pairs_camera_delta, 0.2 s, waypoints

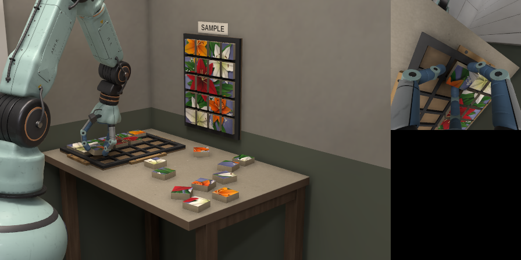R -299 57 1743, -23 94 26, -65 -34 68, 51, tips 0 -31 146, 31 16 146, -31 16 146. Base. Camera 542, -1 -97 -26

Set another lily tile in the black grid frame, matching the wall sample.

position x=+0 y=+7 z=+2 rotation rx=+0.1 ry=+0.0 rz=+0.0 grip=-14 index index_x=-6 index_y=-1 index_z=-1 middle middle_x=+6 middle_y=-1 middle_z=-1
